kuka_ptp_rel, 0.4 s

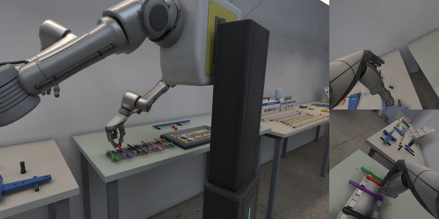R joints 58 27 -100 108 30 -45 41, 435 85 908, -3 -10 -99, 27 96 -11, 0, tips 17 40 134, 17 62 136, 7 47 73, -11 45 64. L joints 13 57 -11 143 41 -95 51, 501 338 1174, 0 0 -100, -100 0 0, 104, tips 9 10 133, 25 -112 135, 6 -113 135, -11 -113 131. Torso joints 921. Base. Camera -341 658 1261, 63 -75 -18, -77 -64 2

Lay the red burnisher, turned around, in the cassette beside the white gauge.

R: PTP_REL {A1 -9.22, A2 5.82, A3 4.59, A4 9.03, A5 -12.68, A6 -14.03, A7 16.92}
R: GRIP(0.3)
L: PTP_REL {A1 -0.11, A2 -0.01, A3 0.03, A4 -0.07, A5 -0.04, A6 0.12, A7 -0.08}
